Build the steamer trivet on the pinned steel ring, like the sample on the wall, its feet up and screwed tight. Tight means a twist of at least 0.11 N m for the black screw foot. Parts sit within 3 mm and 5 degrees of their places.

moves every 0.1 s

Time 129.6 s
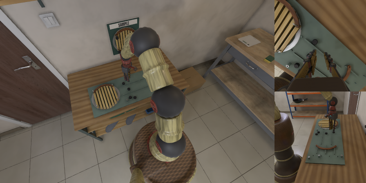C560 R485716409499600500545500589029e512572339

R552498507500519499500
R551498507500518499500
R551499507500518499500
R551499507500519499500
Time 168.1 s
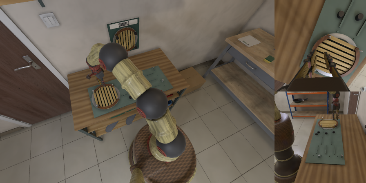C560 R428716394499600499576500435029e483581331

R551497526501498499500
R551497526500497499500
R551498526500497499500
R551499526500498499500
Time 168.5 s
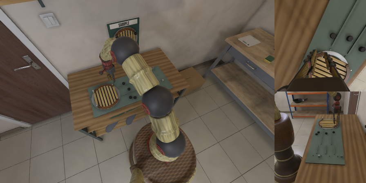C560 R449715406499600500578500438029e493579337

R551499525500498499500
R551499525501497500500
R551498526501497500500
R551498526500497499500
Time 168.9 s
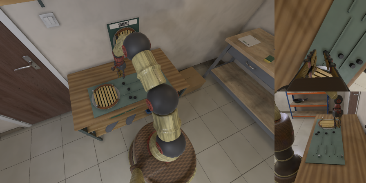C560 R470716417499600500580501441029e504578343

R550498526500498499500
R550499525501498499500
R551498526501498499500
R551498525500497500500
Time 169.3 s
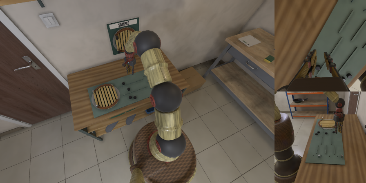C560 R490716428500600500582500443029e515580348

R550498525500497500500
R550498526501497499500
R550498526501498499500
R550499525501498499500
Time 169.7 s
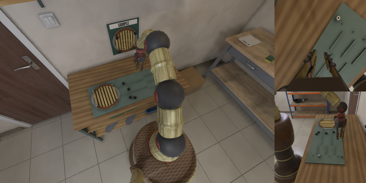C560 R511716439499600500585500447029e525584354

R550498525501498499500
R549498525501497499500
R549498524500497500500
R547499523500498500500
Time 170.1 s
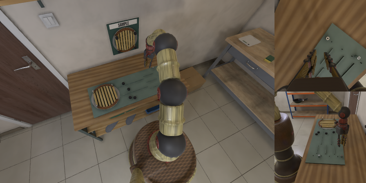C560 R532716450499600499587500450029e536591360

R542499521501498499500
R528505514
R514509507501499499500
R504507501
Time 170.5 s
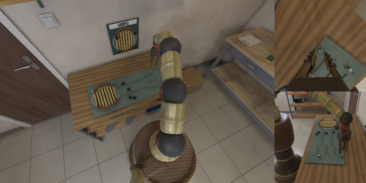C560 R545719456499600499588500452029e542598364

hold
hold
hold
hold
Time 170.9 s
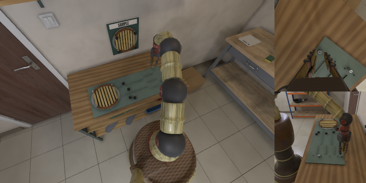C560 R546719457500600500588500452029e543599364

hold
R498498499
R498498498
hold
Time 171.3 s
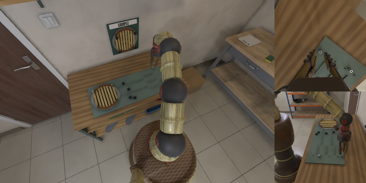C560 R545719456500600500588500452029e542599364

R499498498
hold
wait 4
R499507498
R499517498
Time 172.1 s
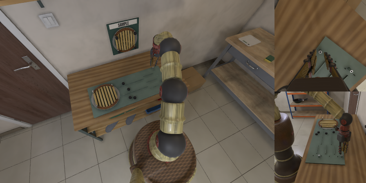C560 R545720457500600500588500452029e542599364

R499524498
R499523500
R499518499
R500511498
